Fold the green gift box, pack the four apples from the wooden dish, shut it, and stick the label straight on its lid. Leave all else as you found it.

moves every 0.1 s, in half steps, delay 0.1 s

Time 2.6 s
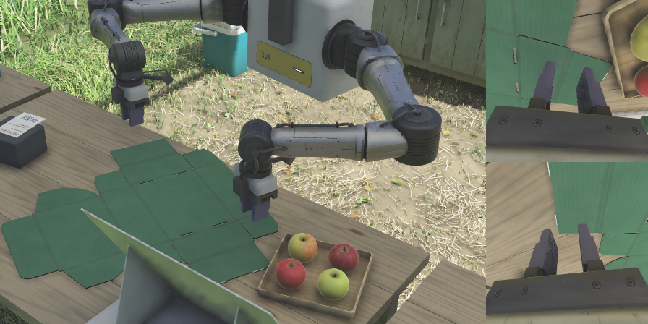C532 R438740679499600500556500417025e411695757 L514745582500600500552500414027e594692581

R596540506502510499500e506530464 L542548505500510500500
R596538506499510498500e508530461 L529534502500508500500
R594540507499508498500e509532458 L519524502
R585534507500508500500e512532455 L509510500500502500500
R572530504500508500500e514526454 L503504501
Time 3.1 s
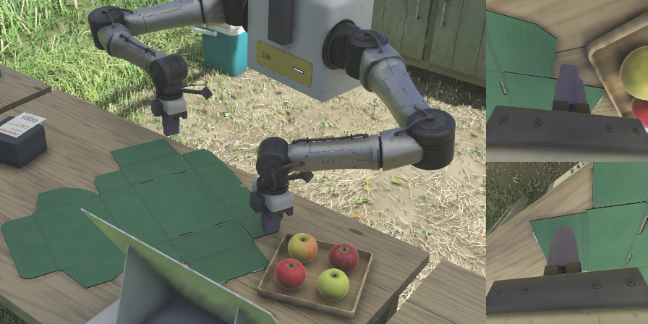C532 R462750681500600500549500413000e413702747 L522754583500600500546500411000e603695583

R552522502
R534514502
R516506501502502499500
hold
hold
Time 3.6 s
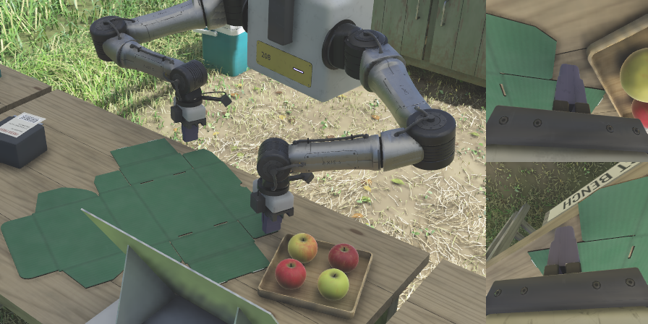C532 R473755681500600500545500411000e415707739 L522755583500600500545500411000e603696583

hold
R502520499 L500520500
R503538497 L499538503
R503542497 L500542504
R500528496 L498528505
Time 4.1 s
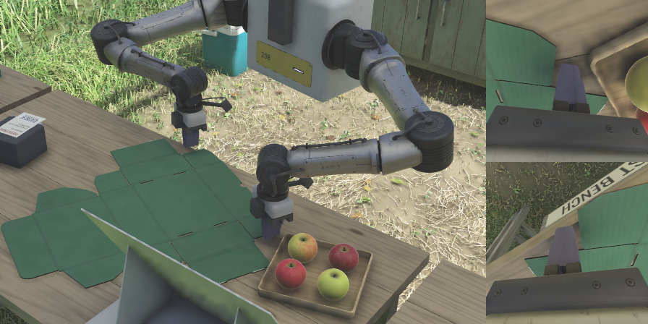C532 R473759681500600501545501411000e416710739 L522759583500600500545500411000e603697583

R504514489 L493514510
R507504481 L490504520
R496504486497496499500 L490504527500496500500
R478504499497492499500 L492504530500492500500
R457504507497488499500 L489504547503490501500
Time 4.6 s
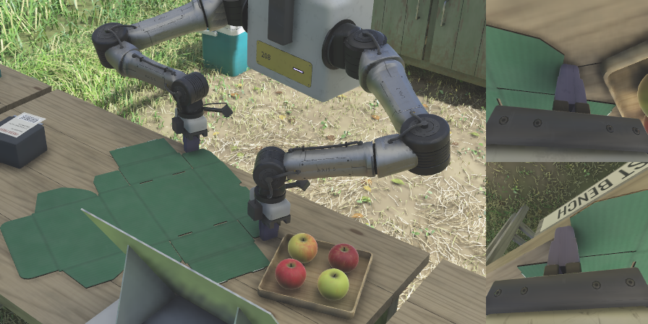C532 R473762679500600500547500412000e417712738 L521762585501600499548499412000e601699583

R441504514500486500500 L484504560503488503500
R434504520500486500500 L478504567503486503500
R439504520500486500500 L477504566503486503500
R448504515500488500500 L479504560505488502500
R459504510498490501500 L482504550505490502500e479500497
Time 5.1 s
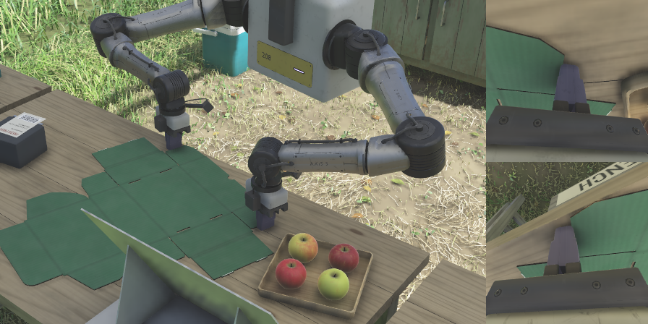C532 R460762683500600501558500418000e414709749 L520762596501600498558498418000e598700582

R474504505 L484504536
L489504525
R496504500
hold
R497502499 L491502518
R499492498 L491490518
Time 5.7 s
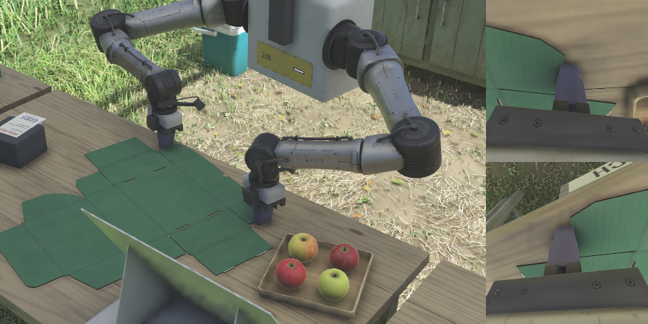C532 R456762684500600500560500420000e413707754 L519762600501600498560498420000e596700582

R501476497 L489476518
R508460488497500499500e498478486 L488462517
R515454480e497470479 L486456517
R519454474 L482454524
R520460476 L481462526
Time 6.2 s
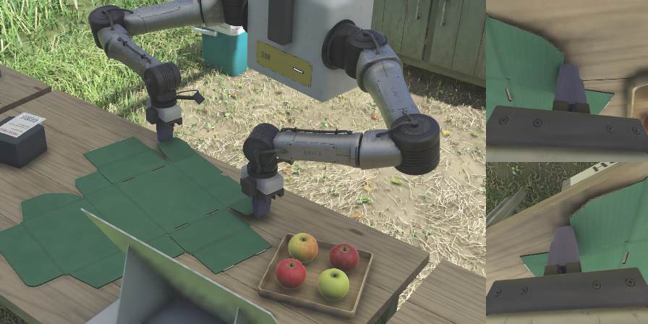C532 R456755684499600502560502420000e412703752 L517755602501600499560498420000e595697582

R506494493490500493500 L495496509510500507500
R491534513483500488500 L511534486517500512500
R487556524480500485500 L518556481521500517500
R491554519477498484500 L515554489521500517500
R496536506477500484500 L508538494520500515500
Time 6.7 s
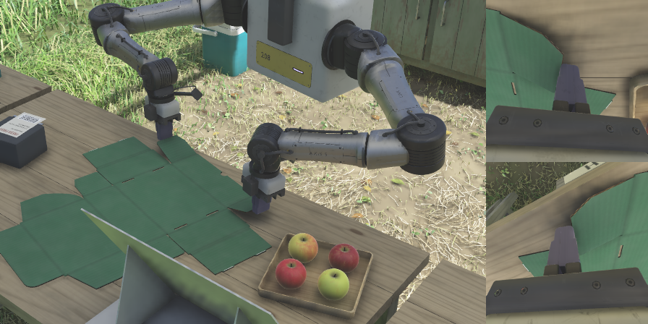C532 R455756684505600493559491420000e412705758 L518756601494600507560509421000e600698583

R499520498480500485500 L499520498519500513500
R505506491483500486500 L493506503517500514500
R508498488483500488500 L490498511517500514500
R510482484487500491500 L490482516514500511500
R512464483490500493500 L488464517
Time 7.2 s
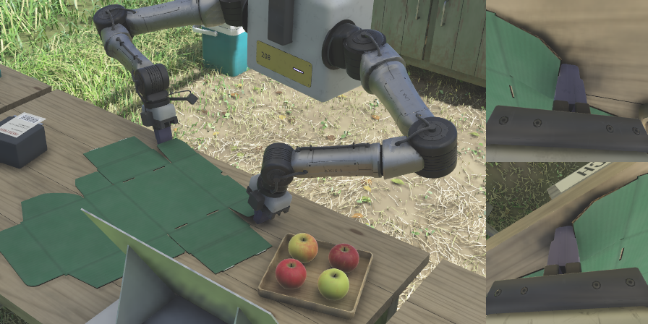C532 R456761684518596476557470424000e413710769 L518761602482595524558530424000e606701584

R518454476 L482454524503500503500
R524454467 L475454531e477484493
R535460453 L465460547e465488490
R540466444 L459466554e447490489
R547480439503500503500 L453480561497500497500
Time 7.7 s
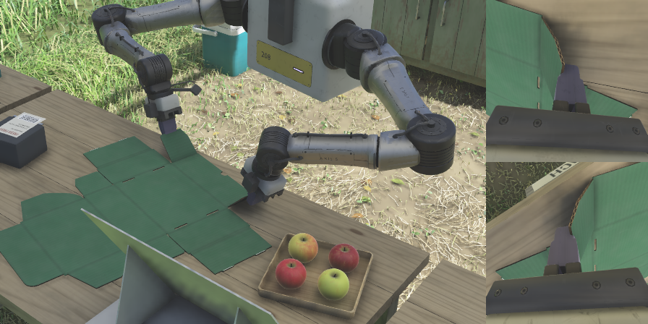C532 R460751677521594472556465425000e413707762 L513751608479594527557534425000e602698583

R548498438507500506500e510496398 L452496562494500496500
R548520438509500505500e517504399 L452520564493500494500
R542532443507500506500 L458534557493500494500
R533544458507500506500 L468544546493500494500
R524546471 L478546532
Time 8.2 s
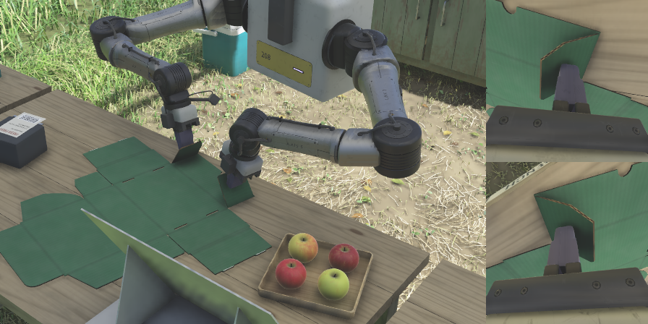C532 R472751662517596477558472423000e416708738 L501751623483596523558528423000e584700581

R515538484 L489538518497500499500
R505520496500500500500 L498522505
R490484511503500503500 L510486484497500499500
R476452529504500505500 L524454462497500497500
R457440546506500504500 L538440438493500494500
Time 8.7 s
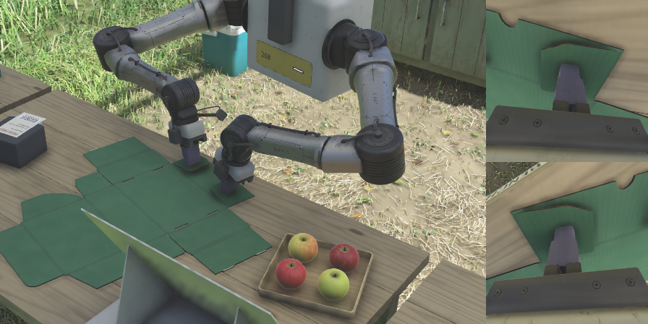C532 R475758659515597480558475423000e418711733 L499758627485597520558525423000e579703582

R440450561507500506500 L545450422493500494500
R423470562510500507500e477462574 L541468408493500494500
R414486547510500507500e482470570 L527484401492500493500
R404502511509500505500e491480542 L490498403492500493500
R400510478507500506500 L453508407490500493500
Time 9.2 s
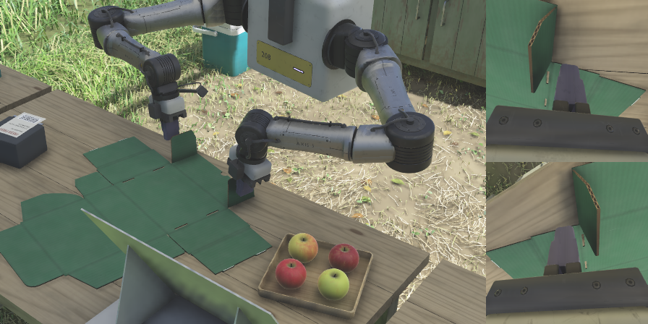C532 R459747672510599486559483421000e412701748 L508747607490598514559518421000e592696581

R399514459507500506500 L431514413491502495500e430500497
R401514453508500507500 L426516417491502495500e420500499
R405516452508500507500 L427516419491500495500e419498502
R406516453507500506500 L425518420491500495500
R403514452507502506500 L423516419491500495500
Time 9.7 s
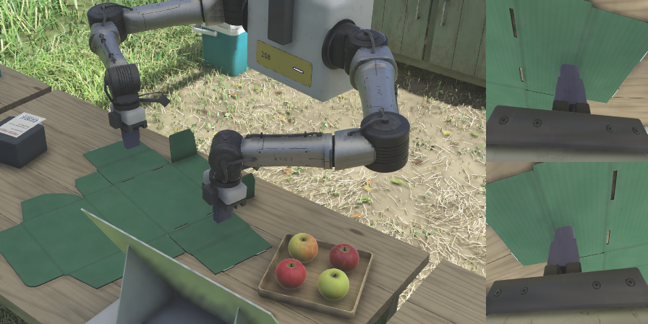C532 R433750663506600493560491420000e413700746 L493750584495600508559509420000e577696581

R403514452505502506500 L424516421491500495500
R414514458505500506500 L434514429493500494500
R429512465505500506500 L444512440494500496500
R450508473504500505500 L458510458495500498500
R467506480e509494472 L471508471495500498500
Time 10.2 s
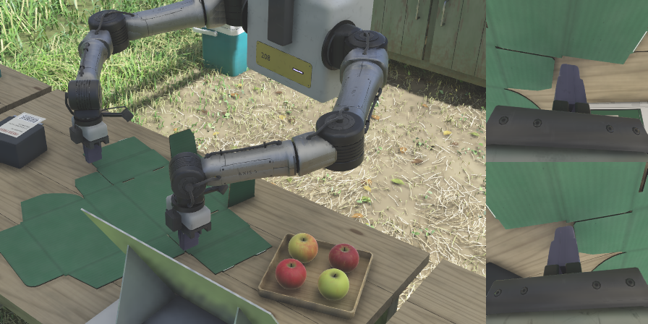C532 R411754653502600499560498420000e415701735 L476753565499600502560502420000e555698585

R484504490501500502500 L484506485
hold
R500502500
hold
R500504500 L500502500
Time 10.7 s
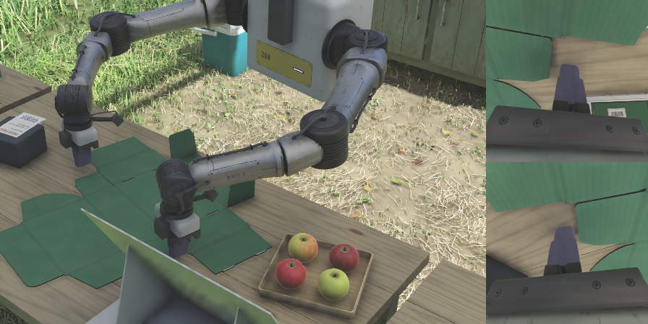C532 R406755650500600500560500420000e417700731 L472755561500600500560500420000e549698588

R496520500 L495520504
R494538501500498500500 L493538508
R498540501 L493540510500498500500
R503528497 L497528508
R508514488 L493514510
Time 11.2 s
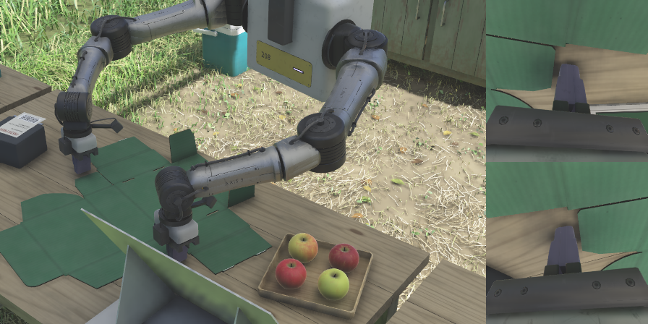C532 R405760650500600500560500420000e417703730 L471760563500600500560500420000e547701588

R511502482 L487504515e488498503
R514492483 L487490515e495488503
R508478490 L492476510
R511462486 L489462514
R514454483 L484454518
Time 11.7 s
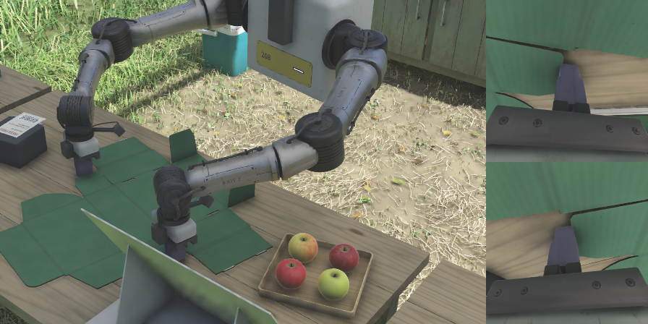C532 R407760648500600501560501420000e418703728 L470760564501600499561499421000e547700589

R520452476 L480452524
R521458475 L480460527503502503500
R509492491490500493500 L493494510510502507500
R493532514484500490500e488520536 L510532489514502511500
R488558526480500485500 L518558483520500515500
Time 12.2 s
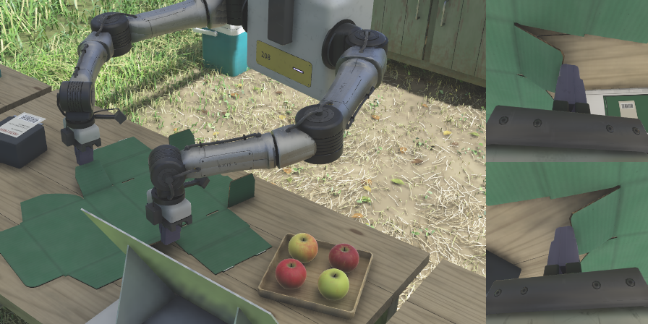C532 R408750645501600499560499420000e418699727 L468750567499600501560501420000e546696588

R491554519479500483500 L514556487521500517500
R497538508479500483500 L506538495521500517500
R497520499481500487500 L501518497517500514500
R503506492481500487500 L494506505517500514500
R508498485483500486500 L490498511517500514500
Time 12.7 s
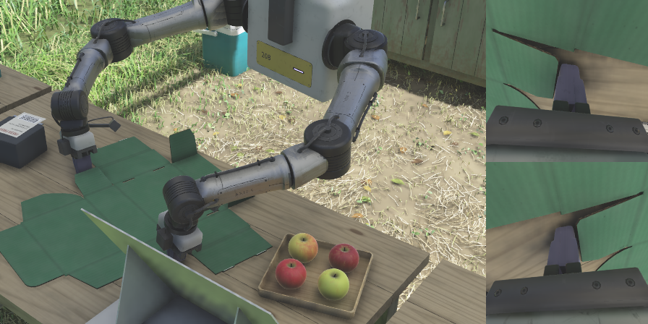C532 R407761649514597482558478422000e416708737 L470761564487597518559522422000e551705588

R514484483487500491500 L489482514513500509500
R514466483493500494500 L490464516507500506500e502482495
R518452476 L480454524
R524454467 L474456534
R536460455e507474464 L463460548
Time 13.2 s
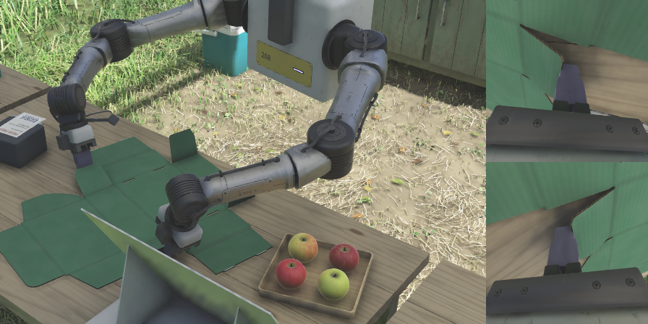C532 R409755645521594473557466425000e416708738 L468755567480594527557534425000e552704587

R542466448 L458466557
R545478440503500503500 L453478561497500499500
R549496435506500504500 L452498564496500495500
R550520437507500506500 L452520564493500494500
R545536444507500506500 L459534559493500494500
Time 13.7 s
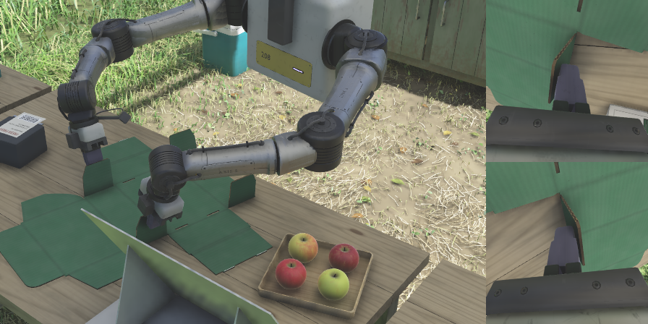C532 R419748632519595475557468424000e420703725 L457748581481595526557532424000e545701589

R533546458507500506500 L468544546493500494500
R524548471 L478548532496500495500e471514518
R514538483 L488538517
R505520496501498502500 L496520506498502501500
R493482510502486504500 L508484490496514502500
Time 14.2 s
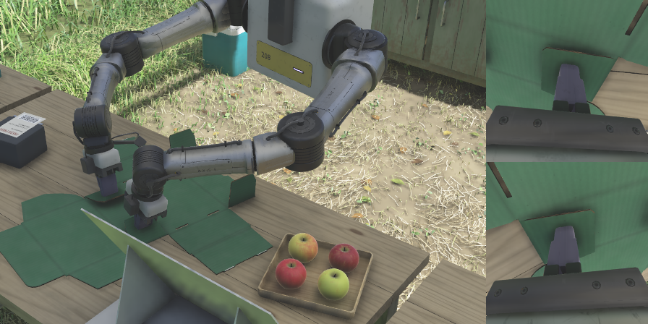C532 R427758622516596479558474423000e427707713 L450758591485597521558526423000e537704594

R484448523501472506500 L518450476494526501500
R479424532501464506500e477452522 L523428469492532502500
R482420533501460506500 L526424475490536502500
R492426526501460506500 L530428479489536501500
R504438518501460506540 L534436488491536500540
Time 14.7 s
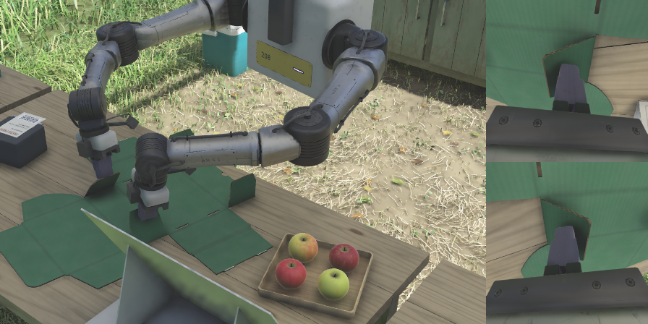C532 R424746627516597483576477438000e423700716 L454747586487598518540522411000e540698591

R517456503502460508540 L535452510491536500540e528470485
R525474488502460508540 L536468534492536502540e534476484
R537490474502460508540 L538486557492538502540e533484485
R542500467503460507540 L539498570491536500540
R545506464503460507540 L538504577489536501540
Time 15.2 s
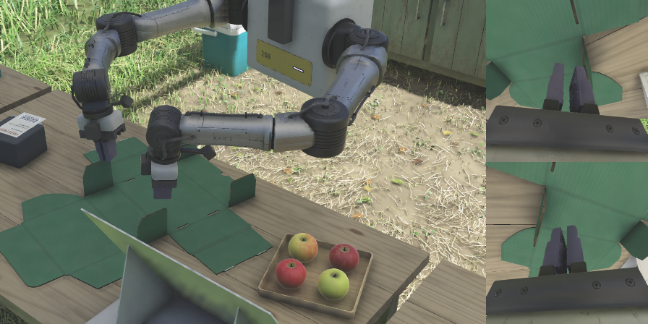C532 R428736627514598489594484469010e424693713 L463735591491599513509514401016e548691587

R545506464501460506540 L536502578490536502539
R541510465501460506540 L537504580492536502500
R540514468501460506540 L537506580491536500500
R540522473502460508540 L537504580491536500500e502494499
R538528478500460509539 L536504578491536500500e500492500
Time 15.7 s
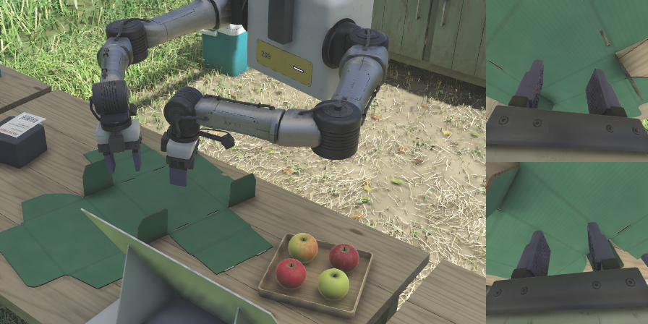C532 R439738618511599496599490504055e433694701 L473736611494600506477505403061e554691585

R534536482499462507500 L535508576492536502500e500494500
R531540486501462506500 L536516574492538502500
R530546488502460508500e522516481 L536528567491538500500
R531546490502460508500e521512479 L536540563491536500500
R527544492501464506500 L535548561492536502500
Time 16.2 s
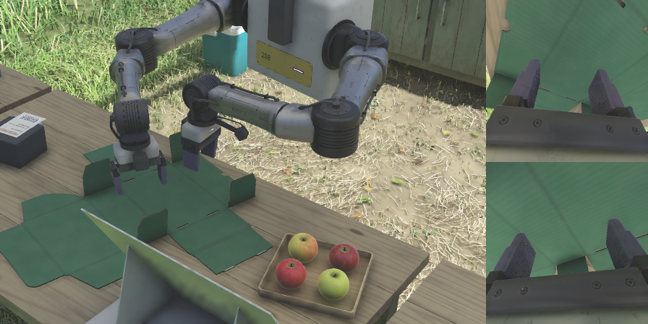C532 R448747613505600499592496538094e439698695 L482740630494600500446497416064e553691586

R522536494500472504500 L535552557492536502500
R515526495500480504500 L530548550494532501500
R509518496499486503500 L526542541494526501500
R505508497501492502500 L519530531496520500500
R502502499 L514520520496514500500
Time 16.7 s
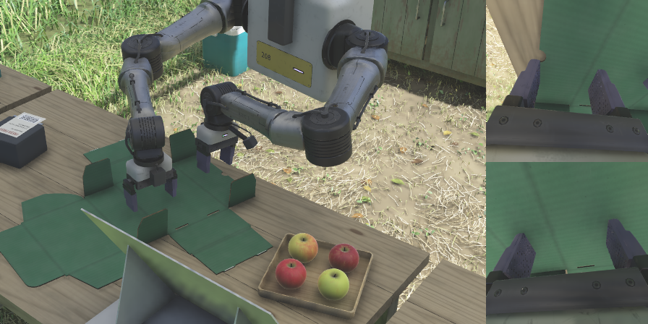C532 R453756611500600500581500559094e443701692 L490752644492600495424491435064e550697587

R500500500500500500500 L507510510
hold
hold
hold
R502518499 L499518498
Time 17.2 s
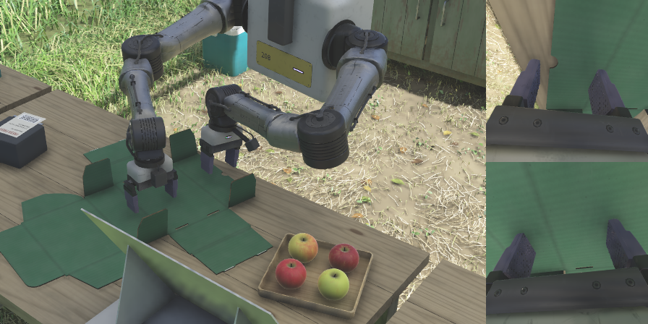C532 R453756611500600500580500560094e443701692 L492755647492599493421489440064e548698588

R504536500 L498536496
R505542502 L498538496
R506528504 L497526497
R506520504 L484514490
R507520506 L477506484
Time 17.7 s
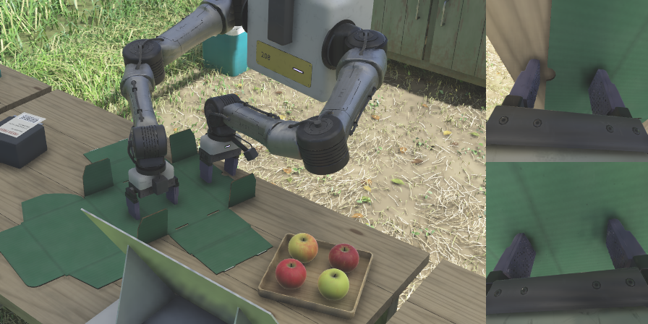C532 R454761611500600500580500560094e443704692 L491761646492600494420490440066e548702588

L479498483
L487488491
L486472489
L483460488
L479456483
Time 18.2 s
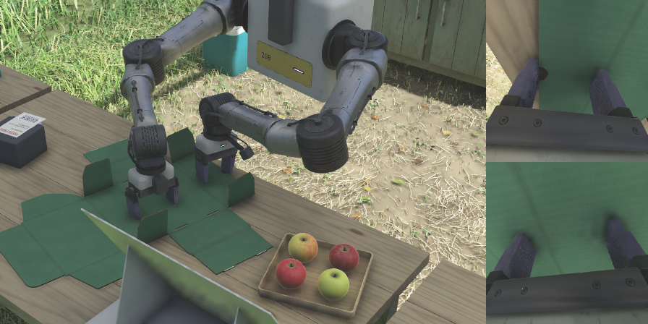C532 R454761612500600500580500560093e443704692 L489758644493600495420492440067e548701588

L479458483e500468496
L485462487e496470500
L492472493e499478498
L513502509496500506500
L534532526493500510500
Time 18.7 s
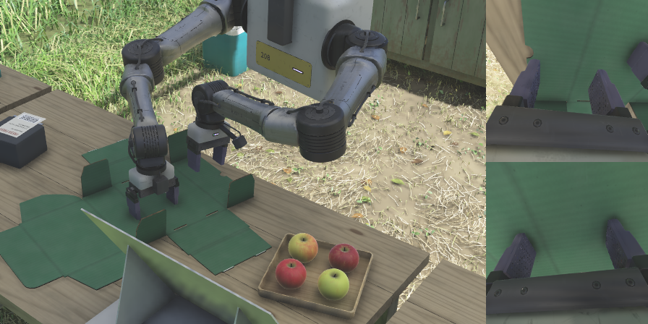C532 R454761612500600500580500560093e443704692 L484749641491599493421489440064e547694588

L540548530492500510500
L527546520492500510500
L514534511493500510500
L503518503495500509500
L492504493494500507500
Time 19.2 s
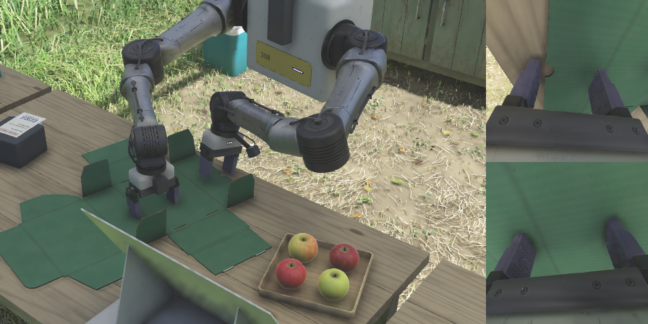C532 R454761612500600500580500560093e443704692 L490759645482597487422478441064e548701588

L485496487495500504497
L484480490
L490466493500500500493
L487456491505500496500
L482454484508500490500
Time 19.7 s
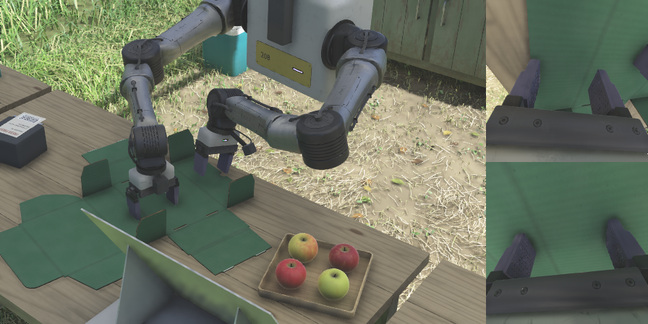C532 R454761612500600500580500560093e443704692 L487754643480597485423474442063e548699588

L473458480512500483493
L469466477515500480500
L469478477515500480493
L473486480514500483500e486486504
Re502506499 L483494488509500487493
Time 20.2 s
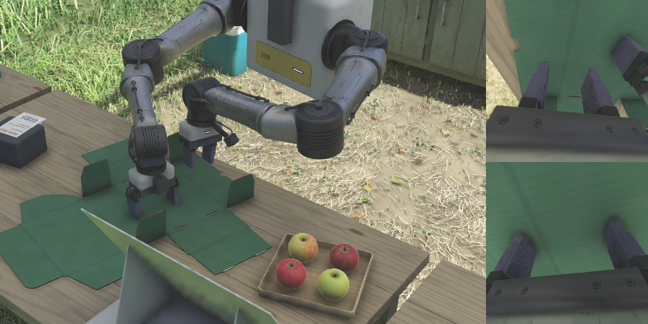C532 R454761612500600500580500560093e443704692 L479745637495600496420493440044e546693588

L496500495507500490500
L508502507503500497493
L516506510
L513502509500500500493
L509502505
